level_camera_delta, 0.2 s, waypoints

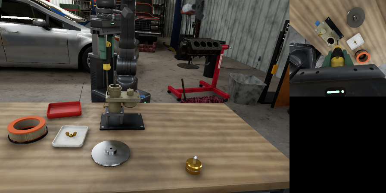R -126 147 714, 0 100 1, -46 1 -89, 32. Base. Camera 439, 3 39 92, 100 -7 0

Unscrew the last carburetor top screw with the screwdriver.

R502500501500557500490 B500500500
